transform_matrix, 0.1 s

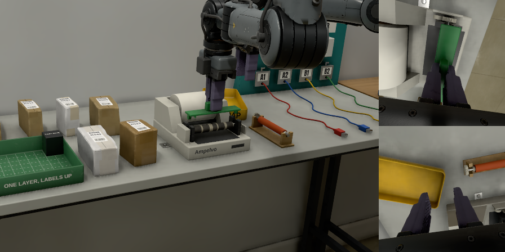R 385 -185 136, 0 0 -100, -91 41 0, 38. L 321 44 117, 0 0 -100, -91 41 0, 11. Base. Camera -364 1026 510, 57 -74 -35, -78 -62 6
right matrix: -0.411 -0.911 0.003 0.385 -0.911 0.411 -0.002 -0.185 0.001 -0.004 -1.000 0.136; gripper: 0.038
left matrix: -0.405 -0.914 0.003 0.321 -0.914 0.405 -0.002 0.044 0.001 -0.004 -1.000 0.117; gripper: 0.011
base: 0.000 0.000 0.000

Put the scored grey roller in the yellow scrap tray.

right matrix: -0.411 -0.911 0.003 0.383 -0.911 0.411 -0.003 -0.176 0.001 -0.004 -1.000 0.136
left matrix: -0.405 -0.914 0.003 0.331 -0.914 0.405 -0.002 0.065 0.000 -0.003 -1.000 0.145; gripper: 0.000
